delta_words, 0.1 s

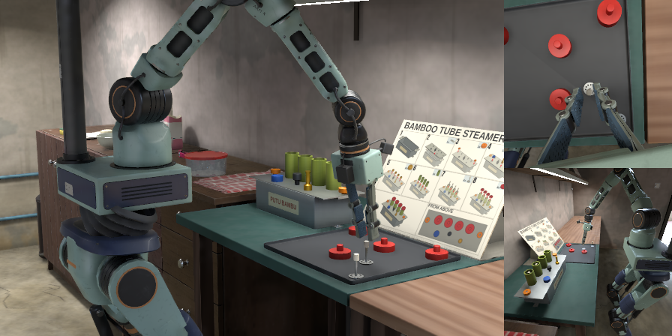R 248 420 1596, 17 97 15, 65 0 -76, 22. Base. Camera 1283, 0 17 98, 100 1 0

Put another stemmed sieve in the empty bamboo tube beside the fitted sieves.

R right 1 down 11 tipaway 0 B500500500
